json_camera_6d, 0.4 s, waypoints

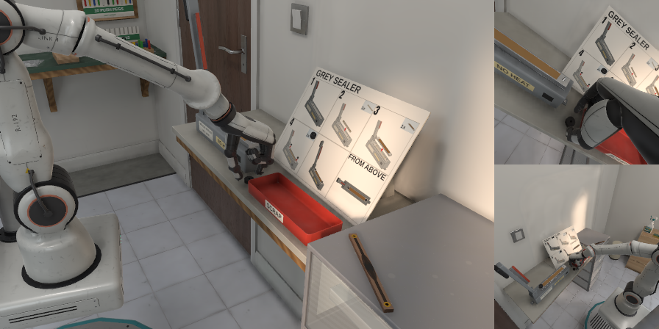R 6 17 1149, 0 88 48, 89 -22 40, 23, tips 21 36 176, 22 98 178, 9 62 105, -14 57 94, -30 56 84. Base. Camera 592, 0 -88 -47
{"arm": {"position": [0.006, 0.017, 1.149], "rotation": [-0.460, -0.427, 0.778, 0.888, -0.224, 0.402], "gripper": 0.023, "thumb": [0.021, 0.036, 0.176], "index": [0.022, 0.098, 0.178], "middle": [0.009, 0.062, 0.105], "ring": [-0.014, 0.057, 0.094], "little": [-0.030, 0.056, 0.084]}, "base": [0.000, 0.000, 0.000]}

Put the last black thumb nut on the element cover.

{"arm": {"position": [0.007, 0.033, 1.157], "rotation": [-0.460, -0.427, 0.778, 0.888, -0.225, 0.401], "gripper": 0.022, "thumb": [0.021, 0.036, 0.176], "index": [0.022, 0.097, 0.178], "middle": [0.009, 0.062, 0.106], "ring": [-0.014, 0.057, 0.093], "little": [-0.030, 0.056, 0.084]}, "base": [0.000, 0.000, 0.000]}
